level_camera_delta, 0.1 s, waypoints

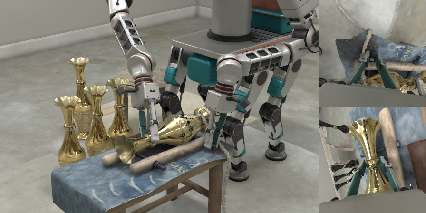R -36 782 1573, 11 77 -63, -51 59 62, 49. L 174 827 1627, -21 96 -19, -72 -28 -64, 21. Camera 1152, 0 39 92, 100 0 0

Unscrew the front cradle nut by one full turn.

R501499500501500500486 L498499498522499476489
